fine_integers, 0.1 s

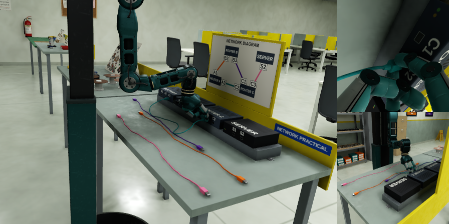R 433 -35 929, 64 7 -77, 77 7 64, 23, tips 0 29 106, 10 6 155, -16 9 157. Base. Camera -152 -1222 1369, 31 90 -30, 95 -31 7
43348,-3540,92869,17482,19161,7070,2316,0,2939,10647,1039,600,15535,-1581,913,15729,0,0,0

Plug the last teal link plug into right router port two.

44325,-3376,92770,17418,19152,7127,851,0,2968,10601,368,232,15313,-728,382,15385,18,0,3
